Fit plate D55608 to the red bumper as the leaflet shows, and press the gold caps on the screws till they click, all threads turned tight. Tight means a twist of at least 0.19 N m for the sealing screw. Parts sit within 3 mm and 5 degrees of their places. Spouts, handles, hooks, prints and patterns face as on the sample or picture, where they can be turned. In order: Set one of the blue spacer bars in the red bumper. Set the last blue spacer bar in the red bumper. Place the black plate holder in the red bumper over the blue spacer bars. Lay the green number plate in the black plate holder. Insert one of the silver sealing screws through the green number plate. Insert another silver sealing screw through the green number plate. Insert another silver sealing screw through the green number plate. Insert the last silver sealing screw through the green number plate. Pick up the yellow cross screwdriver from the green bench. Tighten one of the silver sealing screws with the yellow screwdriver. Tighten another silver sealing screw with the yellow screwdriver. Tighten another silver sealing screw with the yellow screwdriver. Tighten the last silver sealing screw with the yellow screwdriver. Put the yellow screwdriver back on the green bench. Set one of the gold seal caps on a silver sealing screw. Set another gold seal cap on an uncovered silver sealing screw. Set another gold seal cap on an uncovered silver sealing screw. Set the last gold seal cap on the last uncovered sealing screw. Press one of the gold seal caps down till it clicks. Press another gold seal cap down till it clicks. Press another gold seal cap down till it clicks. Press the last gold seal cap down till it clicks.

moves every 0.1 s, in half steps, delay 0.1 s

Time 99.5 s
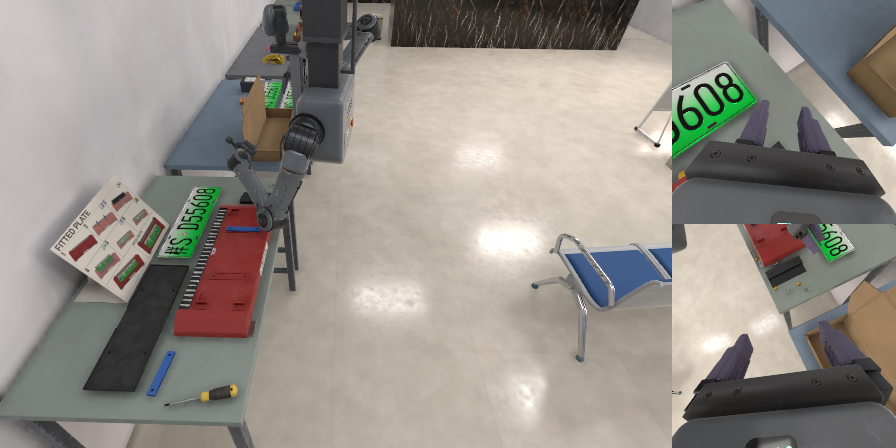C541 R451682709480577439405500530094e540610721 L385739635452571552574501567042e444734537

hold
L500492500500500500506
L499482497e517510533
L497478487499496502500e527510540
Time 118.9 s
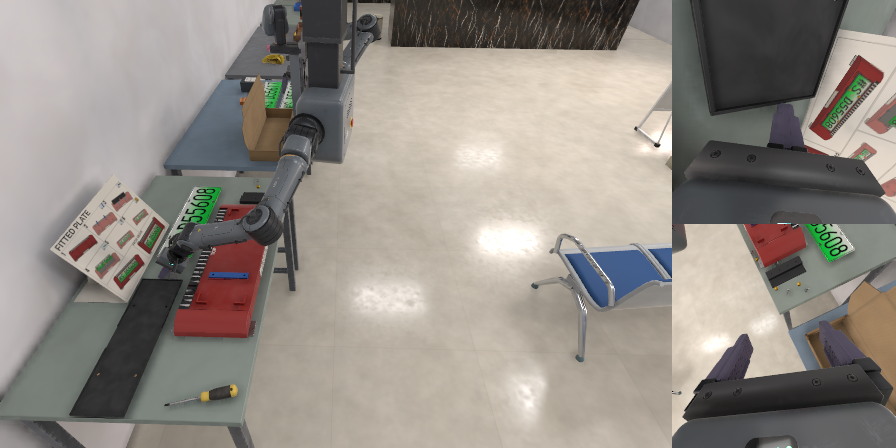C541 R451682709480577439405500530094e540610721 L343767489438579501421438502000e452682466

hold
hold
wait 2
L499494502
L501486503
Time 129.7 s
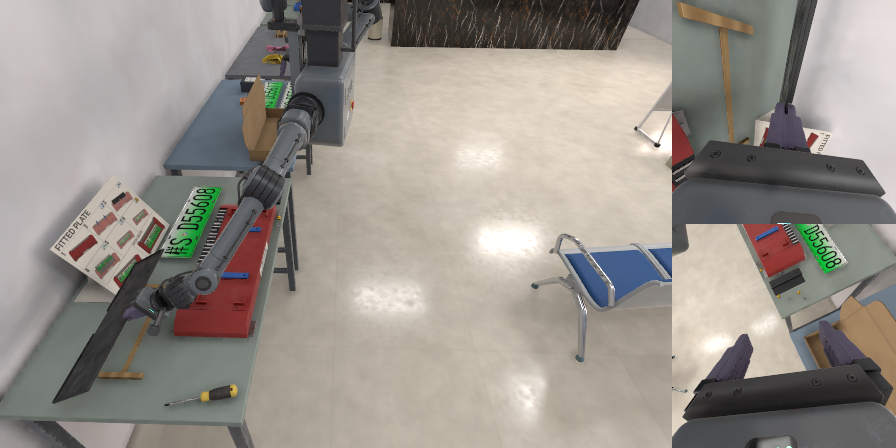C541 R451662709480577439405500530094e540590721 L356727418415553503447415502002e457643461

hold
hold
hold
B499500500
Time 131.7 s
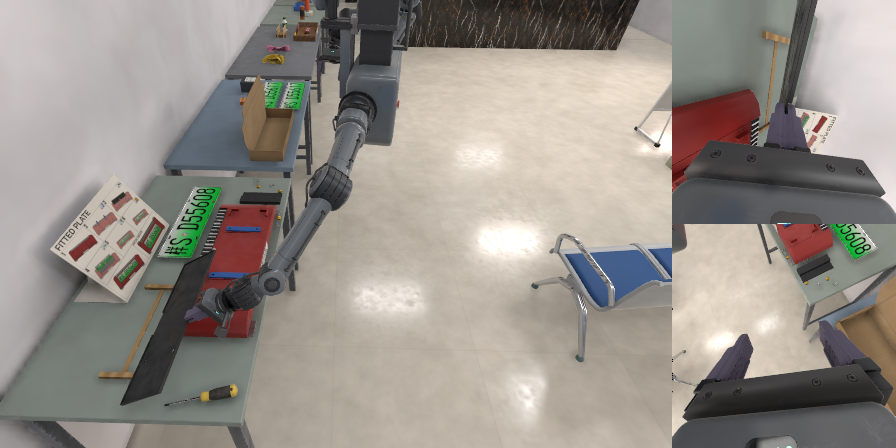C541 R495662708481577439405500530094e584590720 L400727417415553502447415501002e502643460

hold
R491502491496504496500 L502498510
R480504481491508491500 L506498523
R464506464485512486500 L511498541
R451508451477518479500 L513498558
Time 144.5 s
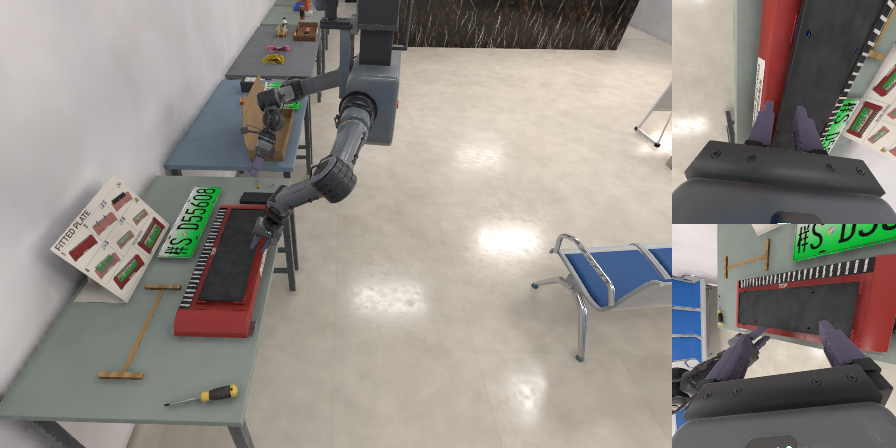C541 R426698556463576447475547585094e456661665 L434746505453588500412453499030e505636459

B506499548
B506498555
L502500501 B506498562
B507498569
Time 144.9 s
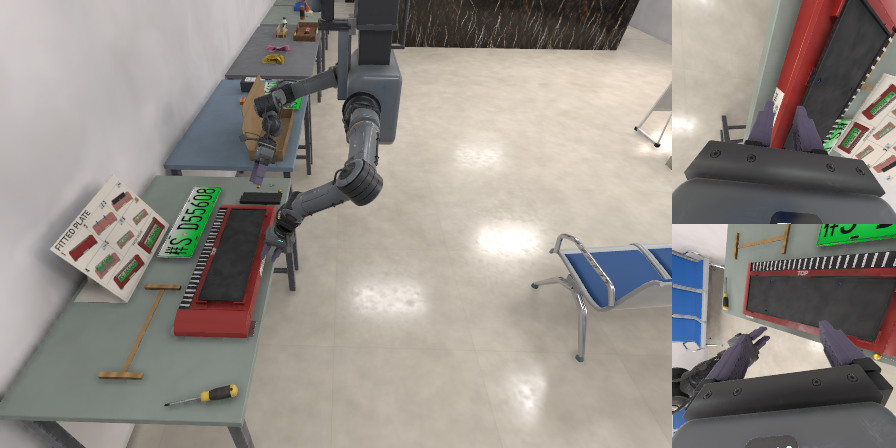C541 R432698541471576442463547580094e445661654 L446746492453588493413453486030e524636456

B508498573
B509498576
B509498578
B509498579
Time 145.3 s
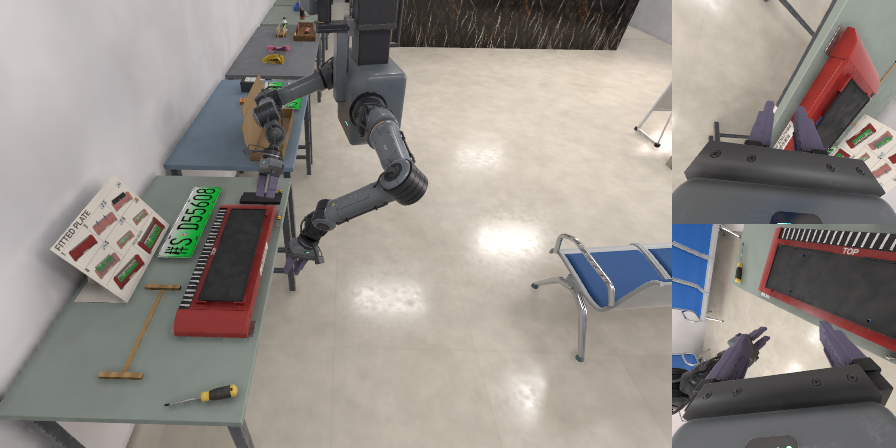C541 R444698520484576437447547570094e433661633 L470746476456588483418453467030e553636458

B508498578
B508498576
L500500500 B508498573
B508498568
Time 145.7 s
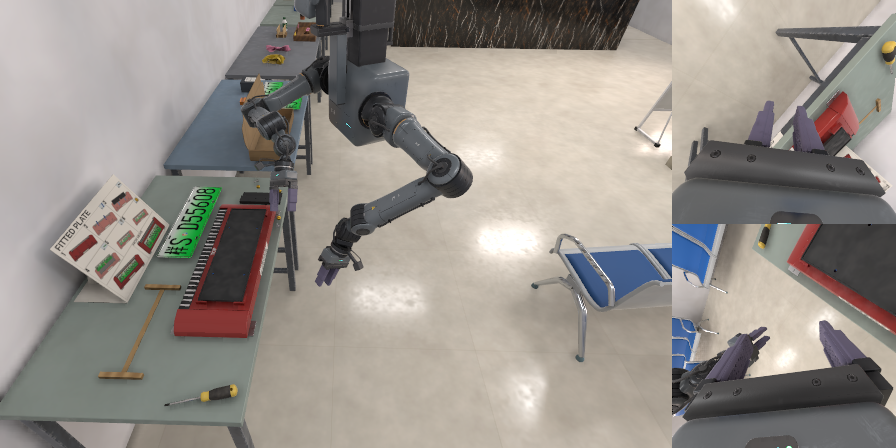C541 R463698501500576435431547555094e425661608 L498746464461588473428453449030e583636466

B507498562
B506498555
B505498547
B504499538
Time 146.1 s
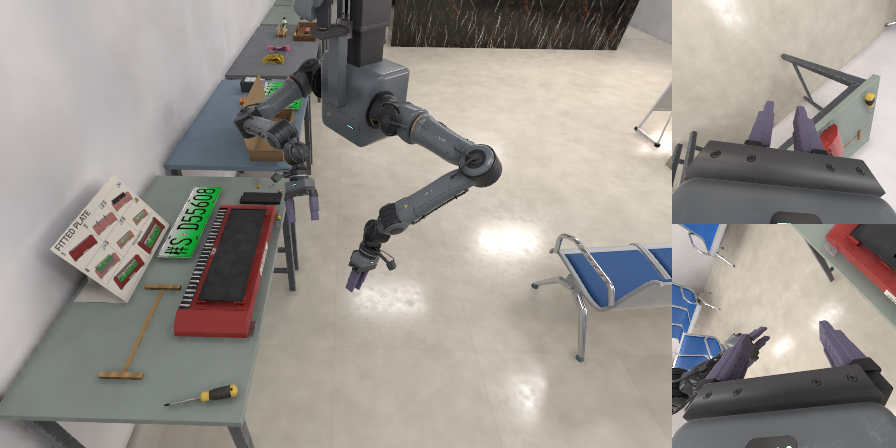C541 R481698490512576436422547541094e423661587 L523746460467588466439453436030e606636479

B503499529
B502499520
B501500509
hold
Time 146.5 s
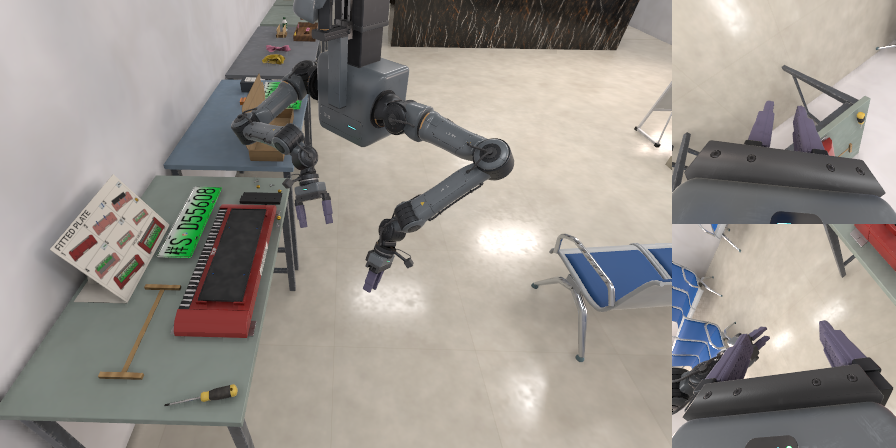C541 R491698485518576438418547533094e423661577 L535746459471588463446453430030e616636486

hold
hold
hold
hold
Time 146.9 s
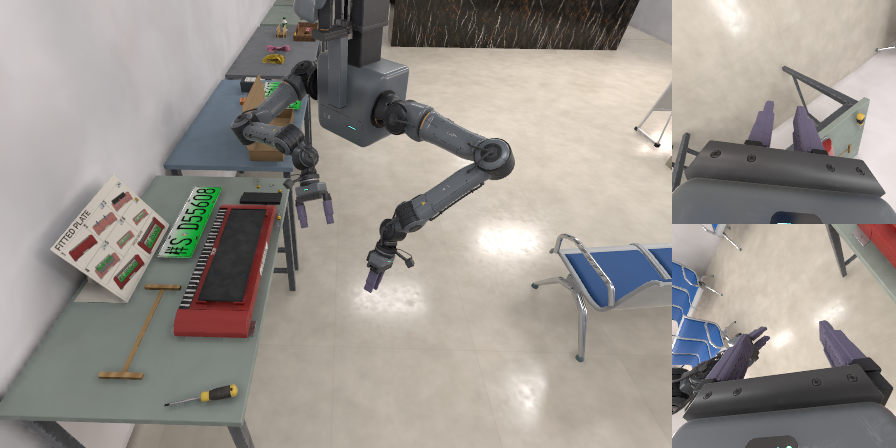C541 R491698485519576438418547533094e423661576 L535746459471588463446453430030e616636486

R494504508500506496472 L488496501501506498540
R485510521503514490500 L476490504502512496540
R470518537505522482500 L457482505501522494540
R462524548506532474500 L440474508502530492540
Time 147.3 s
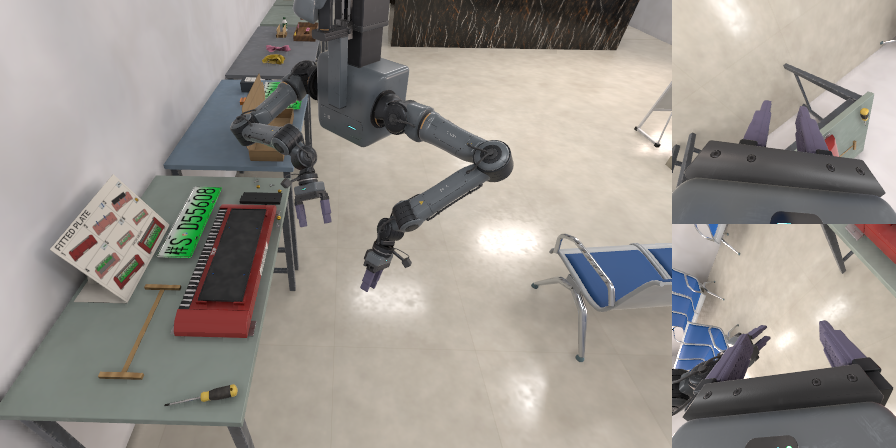C541 R489700488518576437424551540092e422662578 L532744460470589466440455434044e616637486

R451532563509540469500 L421468510503538490540
R443536572509546464500 L410464511503546490529
R439538577509548464500 L405460511503548490500
R439536577508548466500 L406460513503550490500
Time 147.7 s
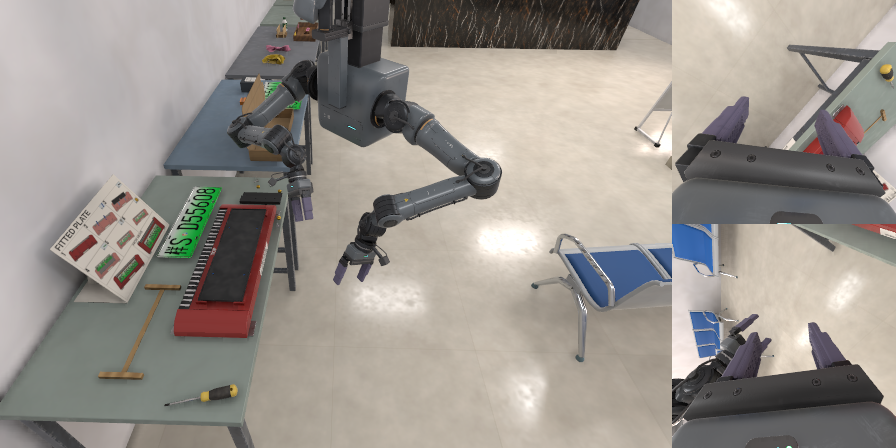C541 R477707503517575436455563563066e414673593 L514737462467592477420460455094e610650483

R438536574507548468500 L407460511502550492500
R438536574506548470500 L407460511503550495500e406540468
R435536575507548472500 L406462513502550496500e406508464
R435536575505546476500 L405460511501550498500e404484463
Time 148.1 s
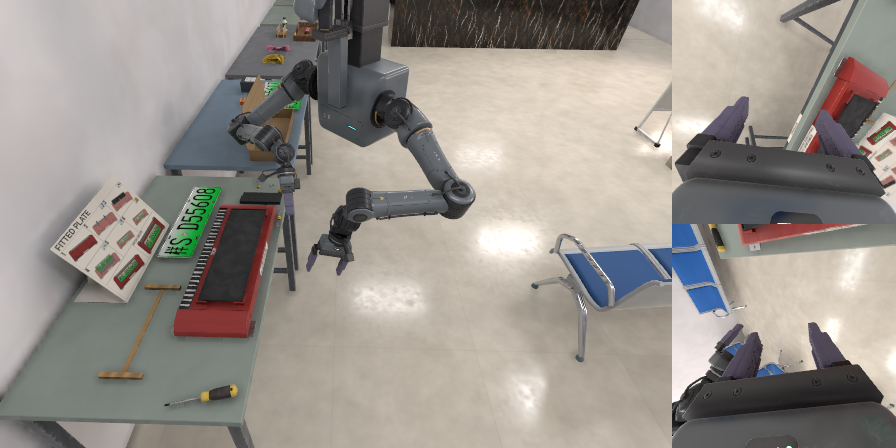C541 R463715519511575435497565575066e408682615 L493728465466594492407465488094e592663477

R434534574503544481500 L408460510503548499500e405470466
R433534576502544483500 L407458511502548501500e410460470
R431532575500544487500 L407458511500550504500e412450476
R430530577501544489500 L405456511502550505500e412444483
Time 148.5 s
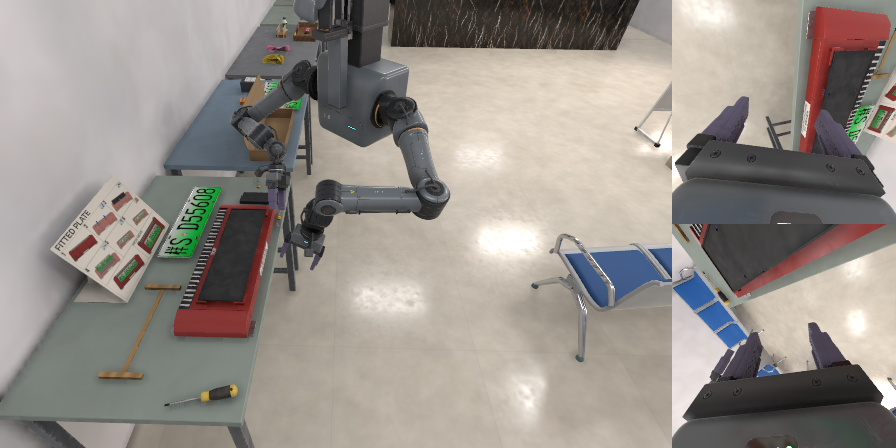C541 R448722536500576435532562572066e405684639 L472719467465594506409465524094e571658469

R428530576501542494500 L407458511501548507500e407444489
R427530575499540497500 L405458511502548510500e408438496
R428528576497540501500 L407458511502548510500e405442506
R427528575496540504500 L408456510501548512500e402458518
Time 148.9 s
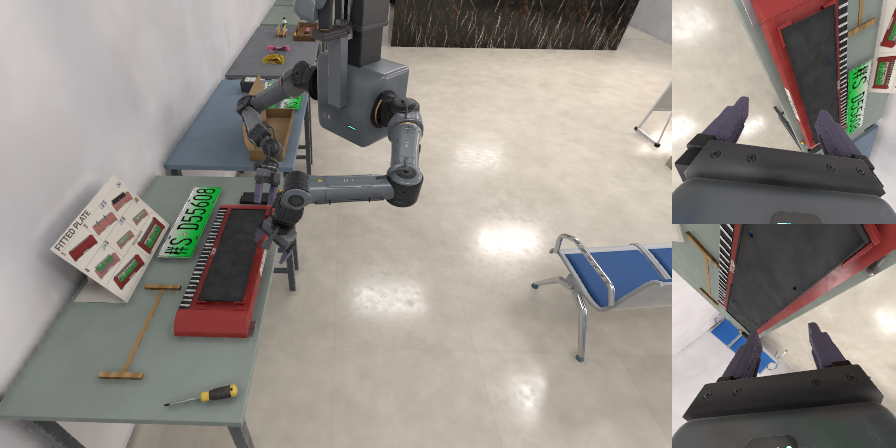C541 R432729553482576437556560557066e406680663 L451710469465591521427460555094e550645467

R427526575496538507500 L407458511502548514500e396464524
R424524576497538510500 L411460513502546514500e395454535
R422524575498538513500e528482556 L421464510500540513500e403454541
R422524575496538516500 L435470505500534513500
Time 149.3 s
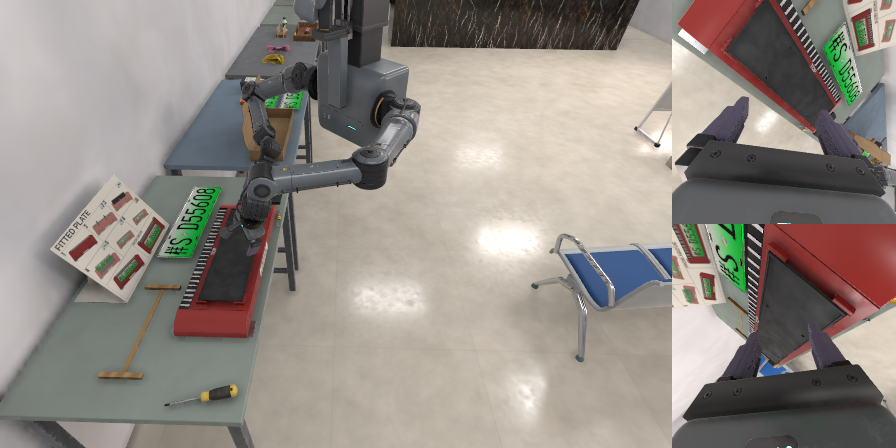C541 R416734570461573444566565538066e410671682 L431700472466587534455453576094e528635472

R423522578497538519500 L455482504500524509500
R419520580499536520500 L471488504499514506500
R418520578500534522500 L487494500
R418520578501536525500 L496498498500502500500
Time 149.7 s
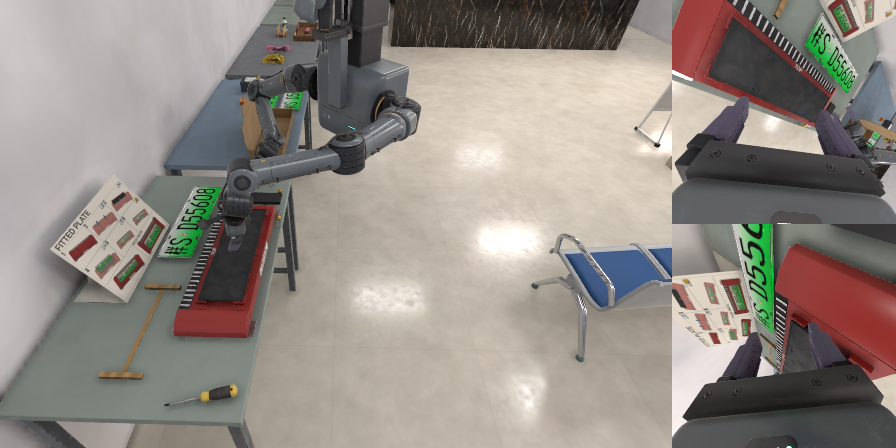C541 R399739587438566458565574519066e415671689 L422696473466585540471450582094e512629481

R423520578503536526500
R423518578504534529500
R421518577504532529500e531548491
R424518576506532528500e547554497
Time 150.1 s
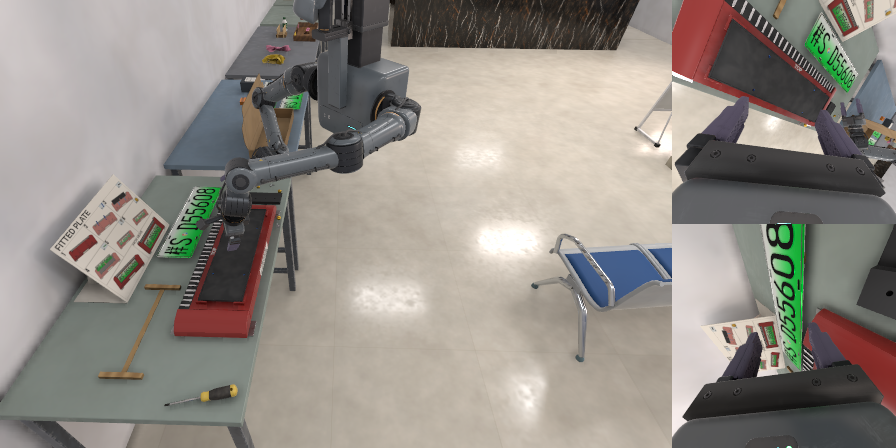C541 R382744605418552477552585506066e420679688 L422696473467585540471450582094e511629482

R431522571504530527500e557560497
R441526560504526524500e559560494
R455530545504520518500e553552488
R470530529503514513500e543542486
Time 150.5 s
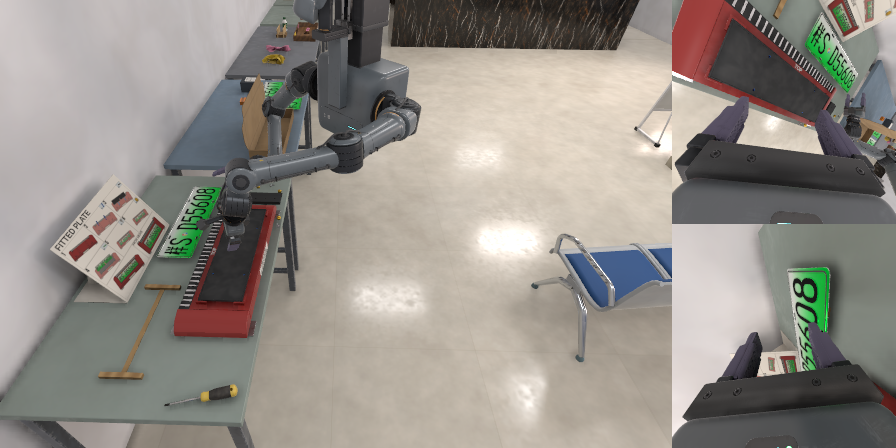C541 R367749620407537498537593500066e430689688 L422696473467585540471450582094e511629482

R484526514501508507500e530530488
R496520504e521518495
hold
hold
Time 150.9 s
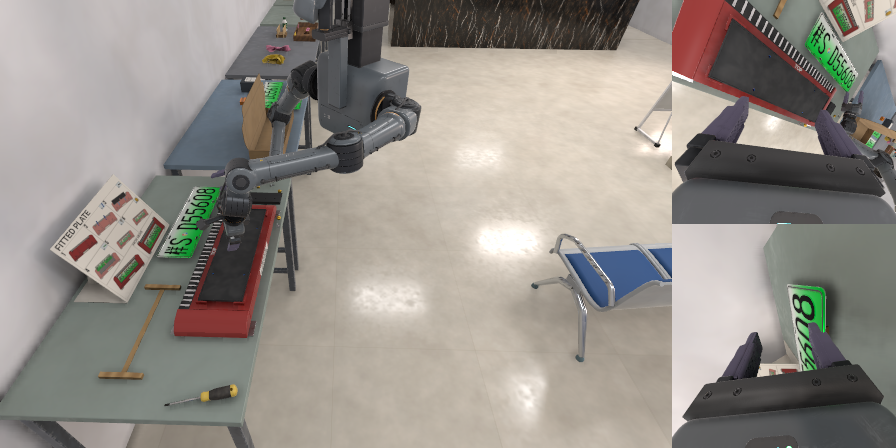C541 R364754623405532502532595500066e437696685 L422696473467585540471450582094e511629482

R498500499
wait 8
R502500501
hold
hold
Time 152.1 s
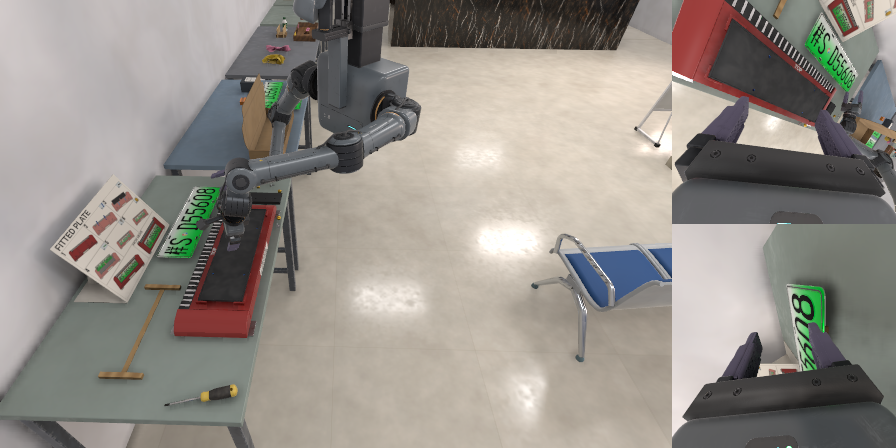C541 R364754623405532502532595499066e438696685 L422696473467585540471450582094e511629482

hold
R500506500
R500514500500502500500e518514496
R500524500e530522493
R503532499e534524490
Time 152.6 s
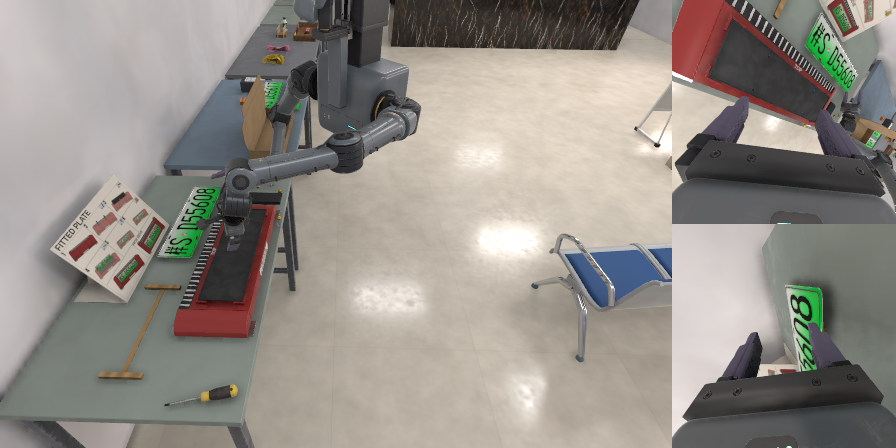C541 R364755623405532503532595499066e439698685 L422696473467585540471450582094e511629482

R500528500500502500500e528522489
R499524502e521516490
R499516502e512508495
R500510500
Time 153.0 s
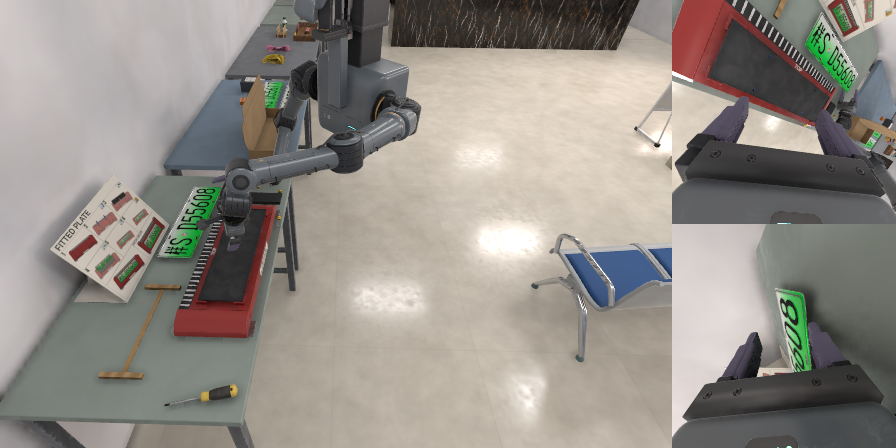C541 R364761623406532504532595499066e445702683 L422696473467585540471451582094e511629482

hold
hold
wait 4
R498500499
R494500499
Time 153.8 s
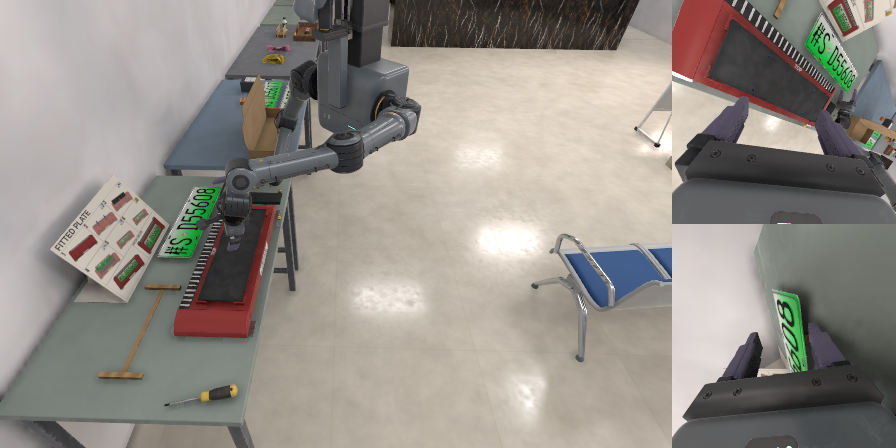C541 R364762623406533504533595499066e446703682 L422696473467585540471450582094e511629482

R487498500
R480498499
R479500501
R486500502
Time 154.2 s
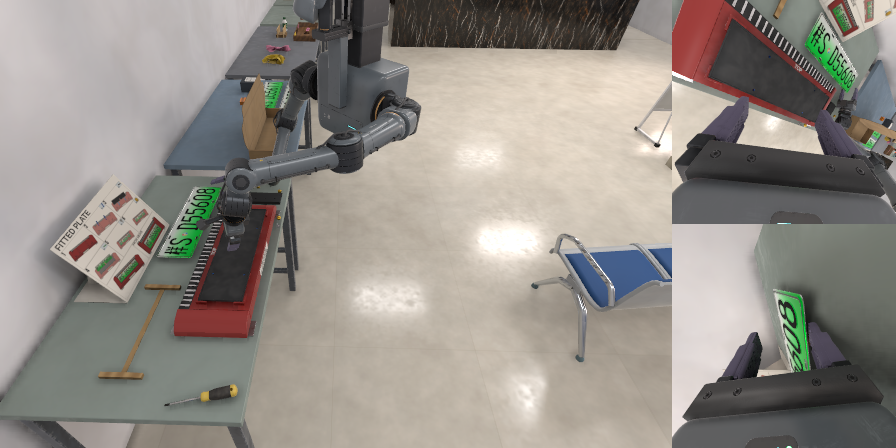C541 R361762623406533504533595499066e445702682 L422696473467585540471450582094e511629482

R490500502
hold
hold
hold
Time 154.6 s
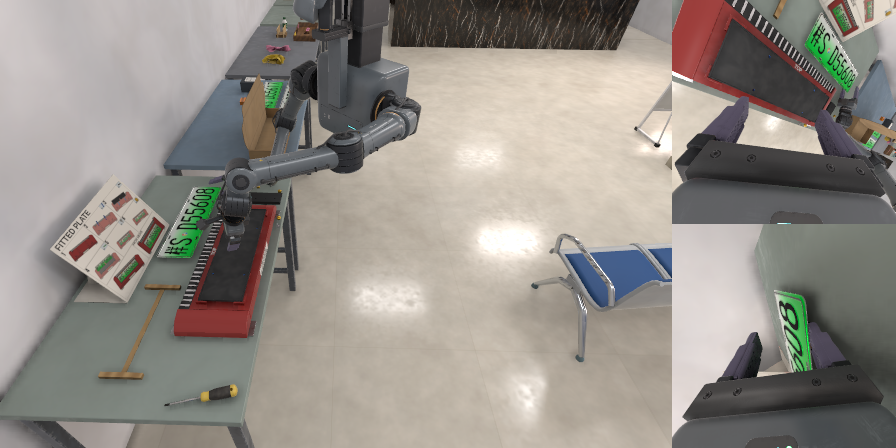C541 R360762623406533504533595499066e444702682 L422696473467585540471450582094e511629482

R500500500500500500460
R498500499500500500460
R498500499500500500460
R500500500
R500500500500500500460
R500500500500500500460
